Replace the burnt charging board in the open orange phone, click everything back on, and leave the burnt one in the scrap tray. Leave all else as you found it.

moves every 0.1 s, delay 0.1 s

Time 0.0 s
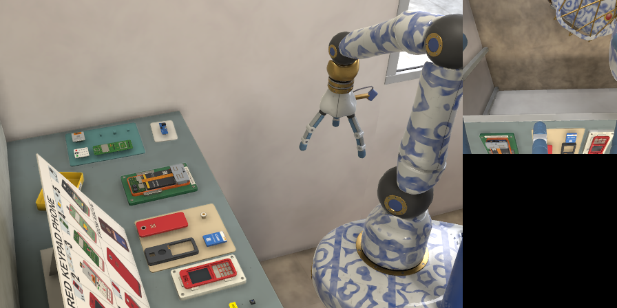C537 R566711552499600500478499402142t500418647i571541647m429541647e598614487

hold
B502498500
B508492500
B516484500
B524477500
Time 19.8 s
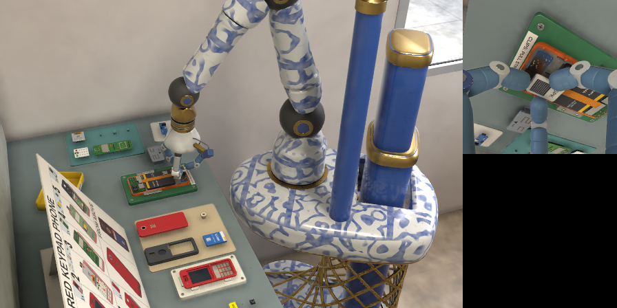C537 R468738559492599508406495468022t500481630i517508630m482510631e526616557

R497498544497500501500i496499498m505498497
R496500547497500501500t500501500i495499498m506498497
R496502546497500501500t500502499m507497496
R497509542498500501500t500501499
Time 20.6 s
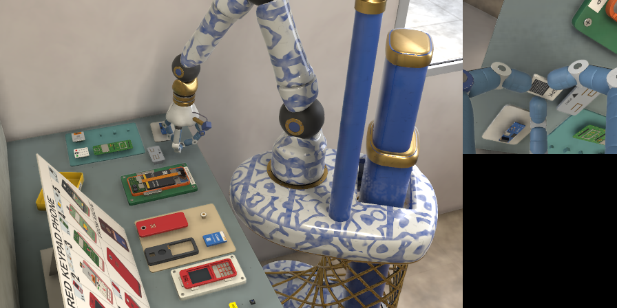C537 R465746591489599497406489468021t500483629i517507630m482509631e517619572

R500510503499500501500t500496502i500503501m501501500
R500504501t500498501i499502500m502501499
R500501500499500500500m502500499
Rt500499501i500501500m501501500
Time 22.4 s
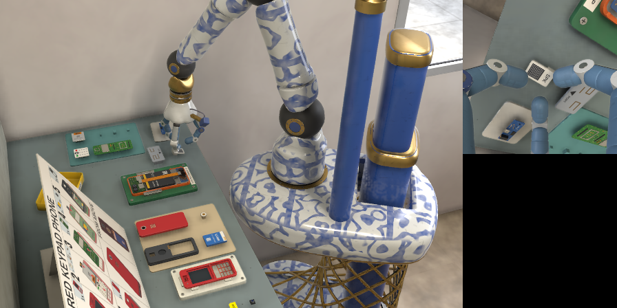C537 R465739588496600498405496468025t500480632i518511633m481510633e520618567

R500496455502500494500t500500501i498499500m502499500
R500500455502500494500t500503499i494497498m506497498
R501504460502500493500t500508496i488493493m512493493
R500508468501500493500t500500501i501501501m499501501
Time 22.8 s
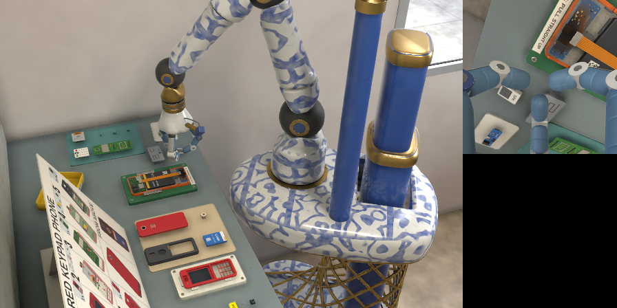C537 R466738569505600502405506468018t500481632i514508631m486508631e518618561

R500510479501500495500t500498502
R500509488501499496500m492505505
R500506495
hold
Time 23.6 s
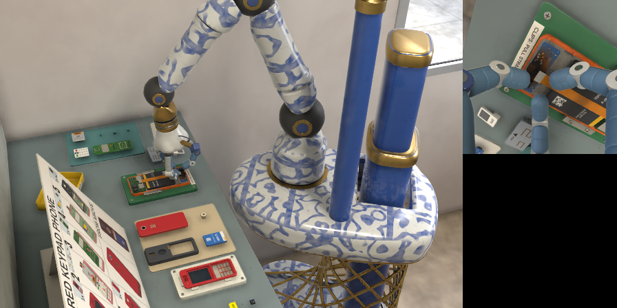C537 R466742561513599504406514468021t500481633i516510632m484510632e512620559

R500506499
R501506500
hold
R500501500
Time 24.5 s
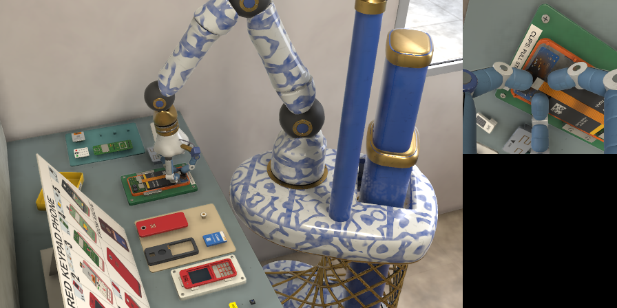C537 R466744561513599504406514468014t500486633i513508633m486508633e510621559

Rt500504500i495497500m505497500
Rt500504500
Rt500502500i500500499m500500499
Rt500503497i494497495m506497495
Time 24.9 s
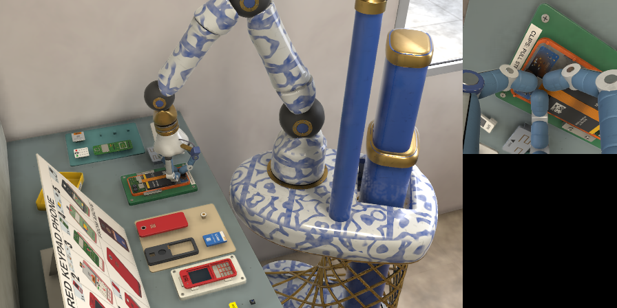C537 R466744561513599504406514468008t500489633i511506634m489506634e510621559

hold
Rt500504497i493497496m507496496
Rm506497497
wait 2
R500498500501500495500
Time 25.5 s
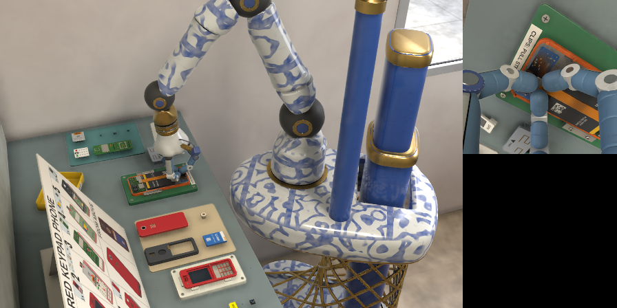C537 R466744561513599504406514468007t500489633i510505633m489506633e510621559

R499495500503501490500
R498494500505500486500
R497494499506500483500e473515499
R496495499506500482500t500504497i492496495m507496496
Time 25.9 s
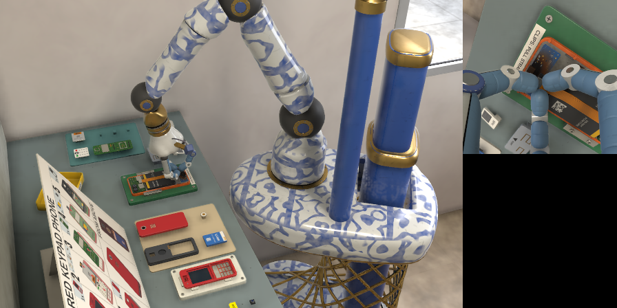C537 R466742561532594511411534470007t500490633i510506633m489506633e502625558

R495495499506500482500t500505496i492495494m508496495
R495495498507500482500
R495495499506500482500t500506496i490495493m510495494
R495495499505500484500
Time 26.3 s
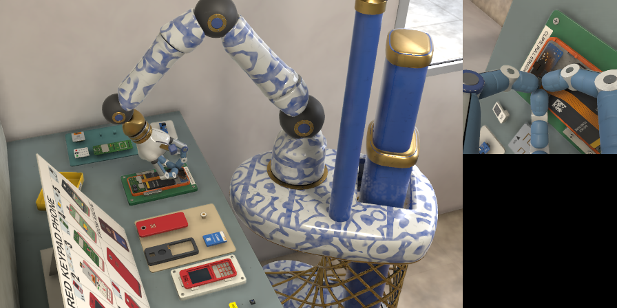C537 R465739560556581519424559474006t500489632i510505634m489506633e489634556

R495496499505500486500t500507495i489494491m511495492
R495496499504500488500
R496496499503500490500t500508494i487493490m512494491
R497496499502500493500
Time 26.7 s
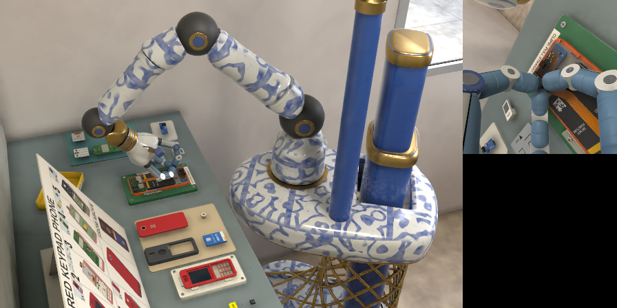C537 R463737560570567523436574478006t500490633i510506634m490506634e481643554

R497497499502500496500
Rt500509494i486492489m513493490
hold
hold
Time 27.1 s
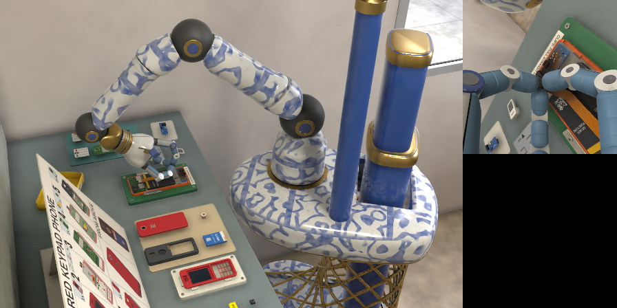C537 R463736560573564524439577480006t500489633i510505634m490506634e479645553

R499499500
Rt500510492i485492487m514493489
hold
Rt500511492i484491486m515493488
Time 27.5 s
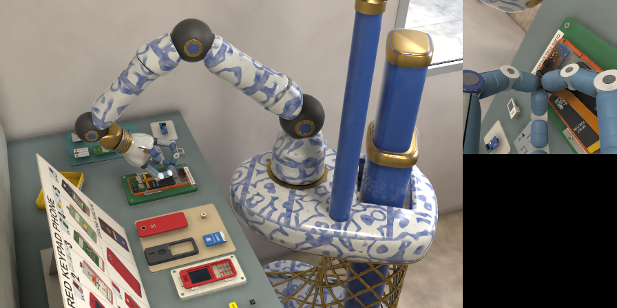C537 R463736560573564524439577480006t500489633i510505634m490505634e479645553

Rt500512491m516492487
hold
Rt500512490i483491484m517492486
hold
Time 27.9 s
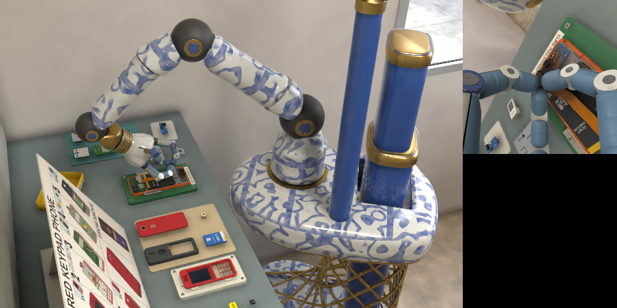C537 R463736560573564524439577480006t500489633i510505634m490505634e479645553

Rt500513489i482490483m518491485
R499499500498500504500t500511491i484491486m515493488
R499499500496500510500t500509493i487493489m512494491
R500499500495500515500t500507495i489494491m510496493
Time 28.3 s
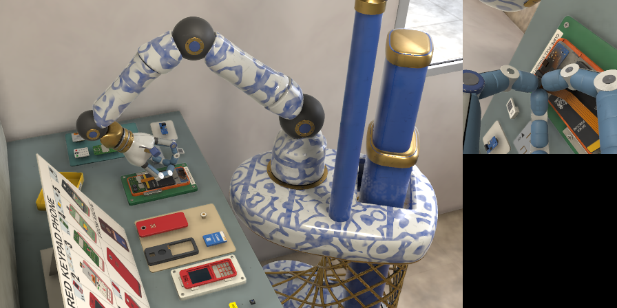C537 R462736560568569523434572478006t500489633i510505634m490505634e482642554

R501500500494500518500t500506495i490495492m509497494
R501499500494500518500t500506496i491496493m508497495
R501499500494500518500t500505496i492496494m507498496
R500499500494500519500i493496494m506498496
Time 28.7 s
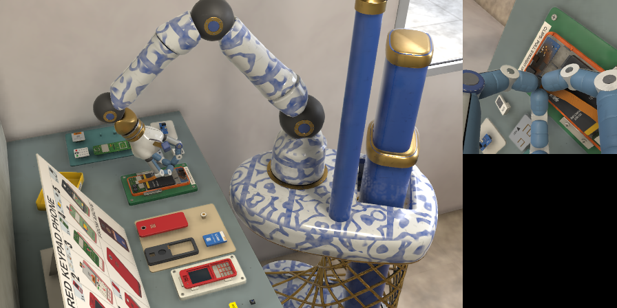C537 R462736560551584517420554473006t500489633i510505634m490505634e490633556

R500499501494500519500t500504497i493496495
R500499501493500518500m505499497
R499500500493500518500i494497495
R497501500494500518500
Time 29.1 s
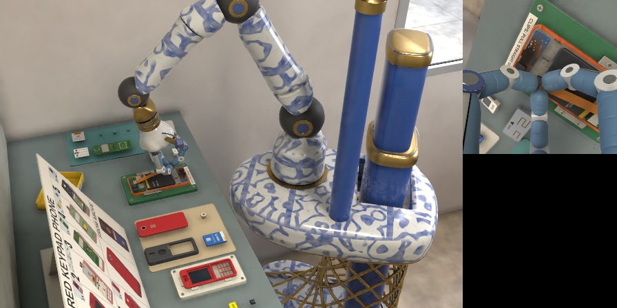C537 R461737560522597507408523469006t500489633i510505634m490506634e507622559

R495502499494500518500
R495504500494500517500i494497496
R496506500495500514500
R497508500497500508500
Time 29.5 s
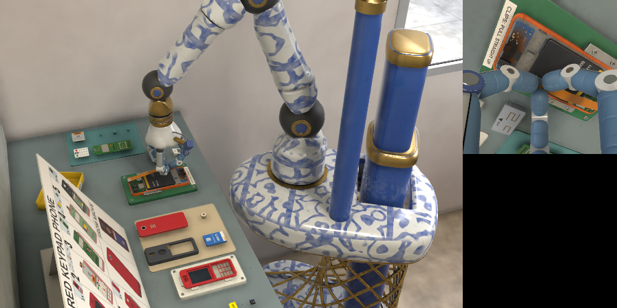C537 R459739559501600500405501468006t500489633i510505633m490506634e515619560

R498510500
R499511499500500499500
R500509499501500496500
R500506500t500502499i497498498m502499499
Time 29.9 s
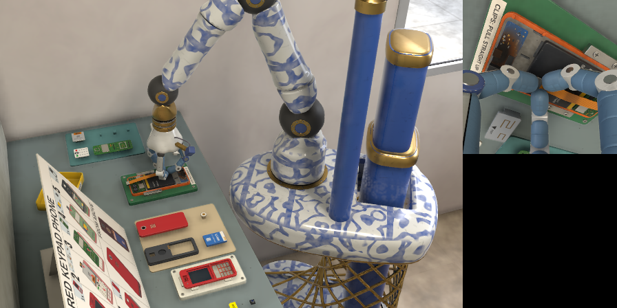C537 R458743559497600499405497468006t500489633i510505633m490506634e514619561

R500502500501500498500t500501500i499500500m501500500
Rt500499500i501501500m499501500
R500501500t500498500i502501500m498501500
Rt500497500i503502500m497501500
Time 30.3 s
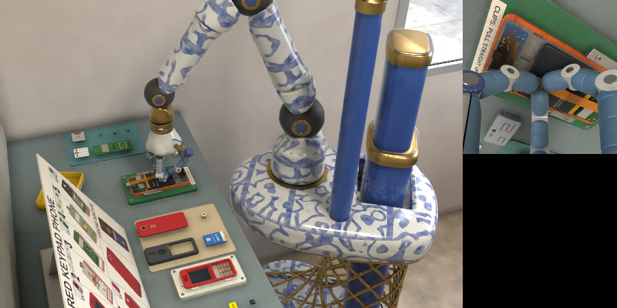C537 R458744559500600500405500468008t500489633i511506633m489506633e511621561

Rt500496500i503502500m497502500
Rt500492500i507504500m493504500
hold
Rm496503500
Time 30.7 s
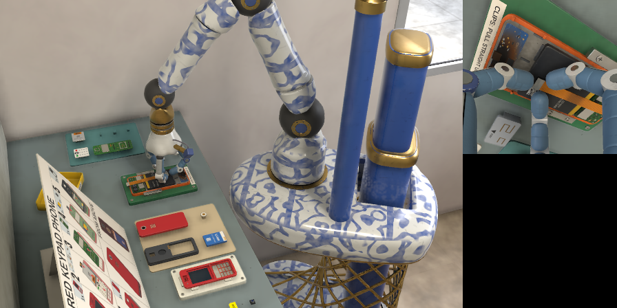C537 R458744559500600500405500468021t500481633i516509633m484509633e511621561

Ri502501499m499501499
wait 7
R501500500
hold
hold
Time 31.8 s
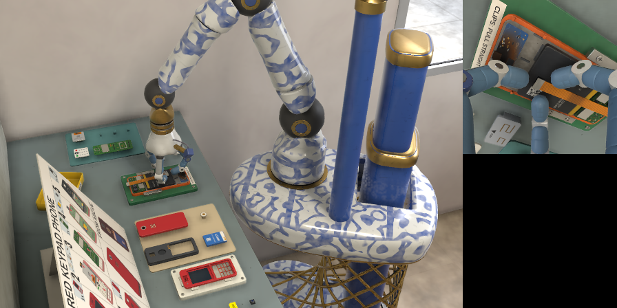C537 R458744559500600500405500468025t500479633i518510632m483510632e511621561

hold
R501495500
R503492501500500499500t500498499i502501500m498501500
R512493502501500498500t500496499i503502500m496502500
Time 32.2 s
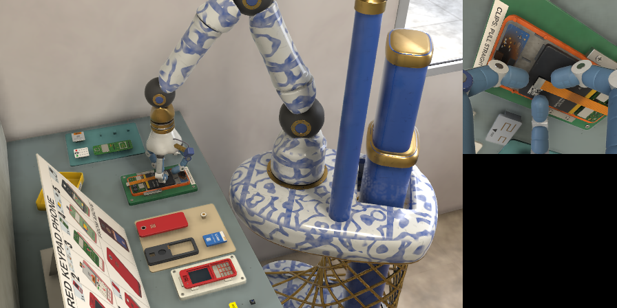C537 R459742559501600500405501468025t500479633i518510632m482510632e513620561

R520496504501500497500
R520498503501500497500t500497500
R514500503
R508501501i501501500
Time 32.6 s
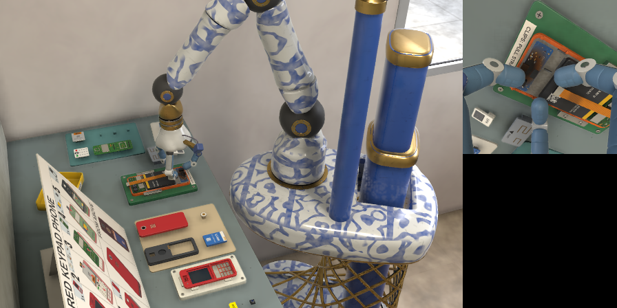C537 R466742560504600501405504468032t500475632i521512632m479512632e517618560

R503500501500500499500
R500500500
hold
hold
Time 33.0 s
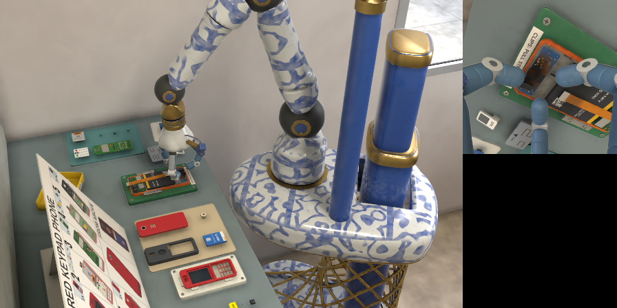C537 R467742560505600501406505468033t500475632i522512632m479512632e517618560

R500504500
R500509500
R500510500
R500507500
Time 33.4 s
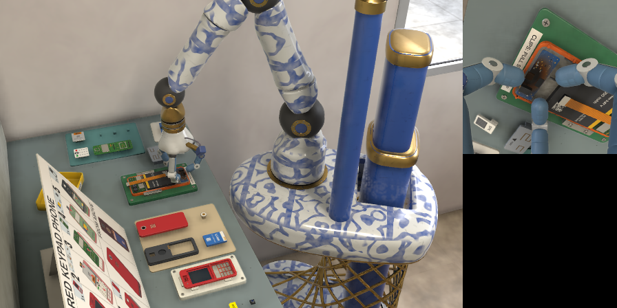C537 R467745560505600501405505468033t500475632i522513632m479512632e515619560

R500503500
hold
Rt500503500i498499500m502499500
Rt500505500i493496500m504498500
Rt500505500i496498500
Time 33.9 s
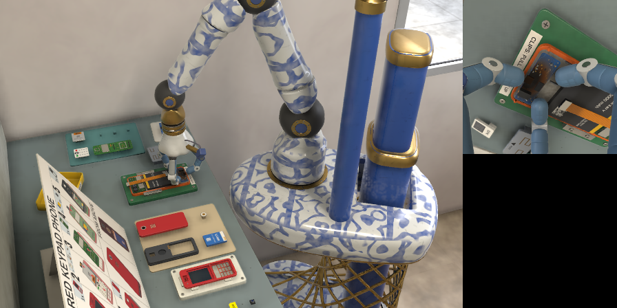C537 R467745560505600501405505468031t500476632i521512632m479512632e514619560

Rt500504500i496498500m504498500
Rt500499500i501500500m504498500
Rt500498500m504497500
R500501500t500499500i499499500m500499500
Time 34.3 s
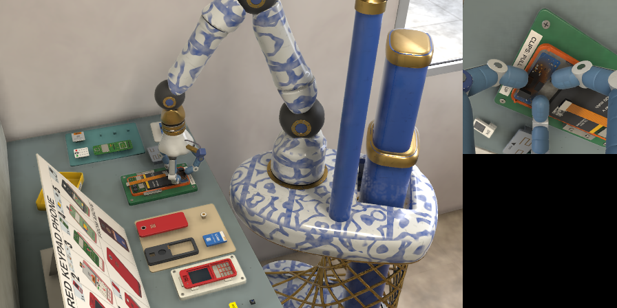C537 R467745560505600501405505468025t500478633i518511633m483510633e514619560

Rt500503499i496497498m503498498
Rt500505498i493496497m504497497
Rt500505497i493496496m505497496
Rt500504498i495497497m504497497
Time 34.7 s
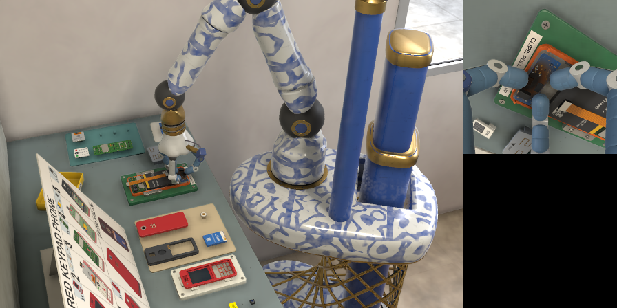C537 R467746560505600501405505468021t500479632i515509632m485509632e514619560

Ri497497498m503498498
Rt500503499
hold
R500499500
R500498500
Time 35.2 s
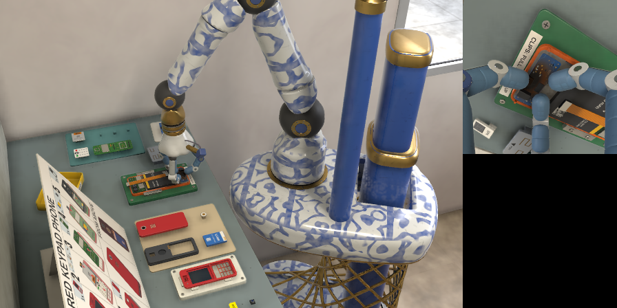C537 R467745560505600501405505468020t500480632i515509632m486509632e514619560

R500497500
R500496500t500505498i495496497m504496497
R500494500
R500491501
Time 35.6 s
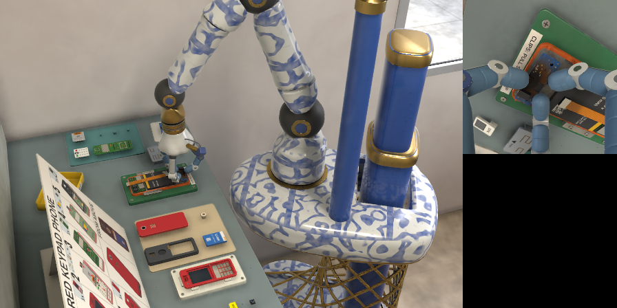C537 R467744560505600501406505468020t500480632i514509632m486509632e515619560

R500487501
R500485500
R500490500
R500496500
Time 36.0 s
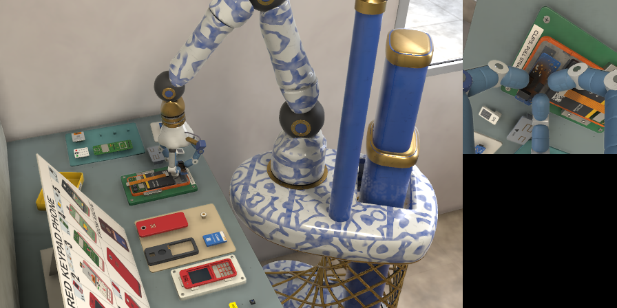C537 R467739560505600501405505468020t500480632i514509632m486509632e520617560

hold
R500500500501500500500
hold
hold
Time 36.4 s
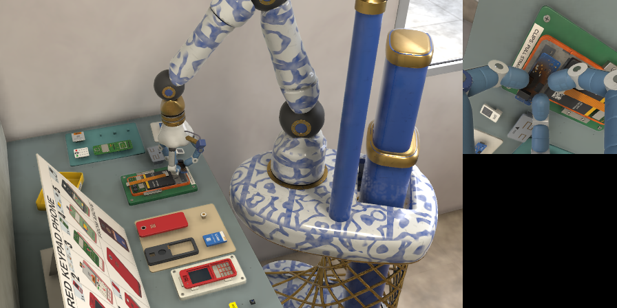C537 R467739561505600502406505468020t500480632i514509632m486509632e520617560

R494495499499497501500
R487491497498494502500
R477493495498491504500
R467497494498489505500
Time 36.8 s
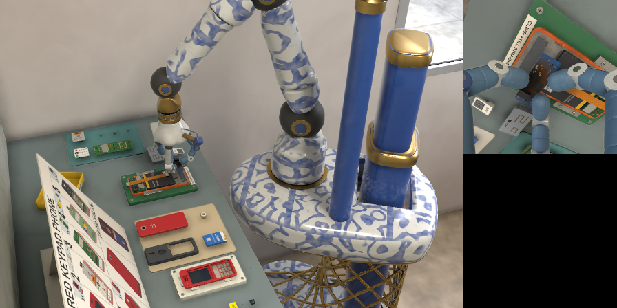C537 R462736559502600500408502460020t500480632i514509632m486509632e519618560

R457499492497488506500
R451499491497488506500
R449500490498488506500
R449501489498488506500
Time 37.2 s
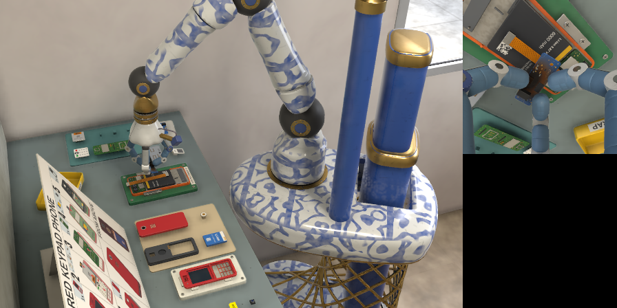C537 R442736556495600497417494445020t500480632i514509632m486509632e507622562

R449500489498488507500
R449500490498488507500
R449500490499488507500
R449501490499488507500
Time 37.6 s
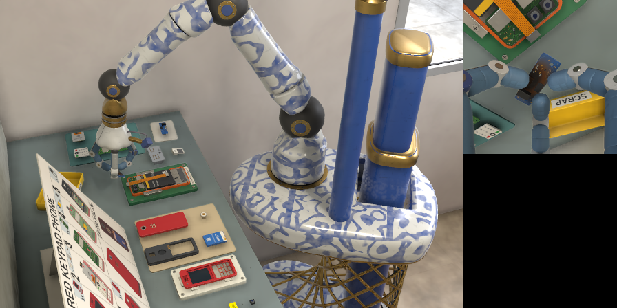C537 R420736551487599493429486431020t500480632i514509632m486509632e495630563

R449501489499488508500
R450500490499488508500
R456501491500489508500
R465503493500489508500
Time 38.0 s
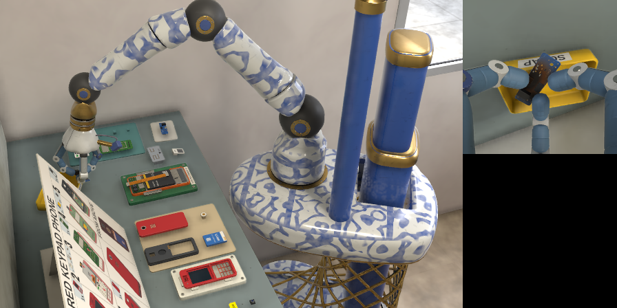C537 R401736547480597489442480421020t500480632i514509632m486509632e486638564

R475504495500490507500
R484505497500493505500
R492503499500496503500
hold
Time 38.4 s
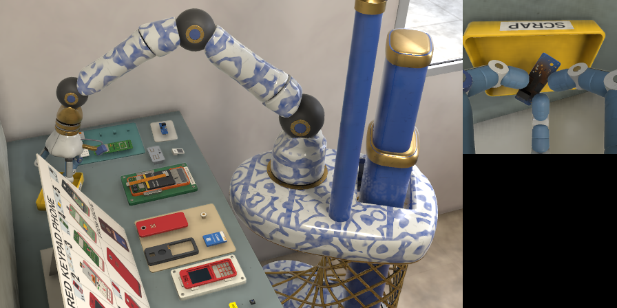C537 R391738545474596487455476414020t500480632i514509632m486509632e480645565

R500499500
hold
R500501500
R499505499
R498509498500499501500
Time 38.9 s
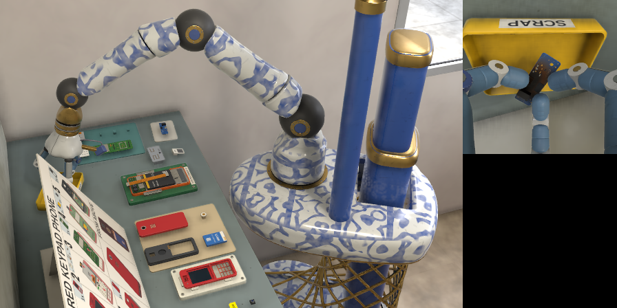C537 R391738545474596487455476414020t500480632i514509632m486509632e479645565

R498515498
R500518499500499500500
R500515499
R500509500
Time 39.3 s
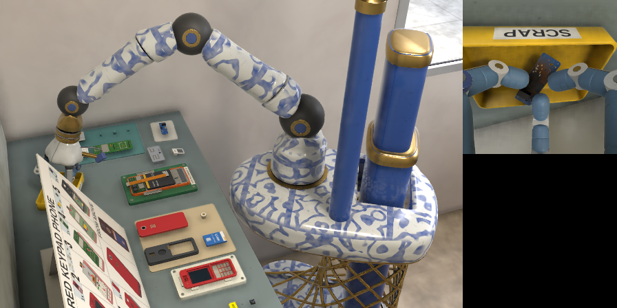C537 R390745545474596486456476413020t500480632i514509632m486509632e477648565

Rt500503498i498498498m502498498
Rt500499499i503501500m497501500
Rt500496500i507502501m494502501
Ri507503501m493503501
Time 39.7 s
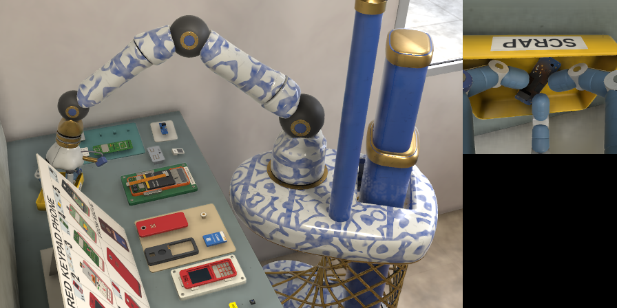C537 R390746545474596486456476413021t500479632i515510631m485510631e477648566

R500500500i506502501
Ri502501500
Rm499500500
hold
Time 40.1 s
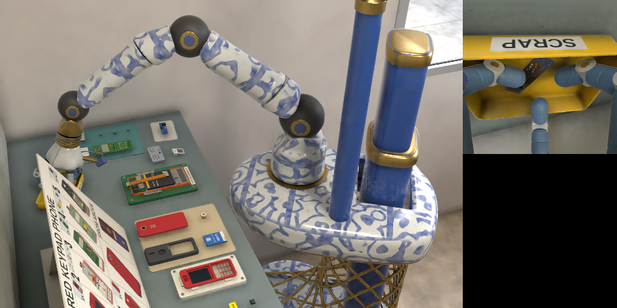C537 R390746545474596486456476413032t500476632i521512633m479512633e477648565

hold
hold
R500490500
R500481500t500503500i498499500m503499500
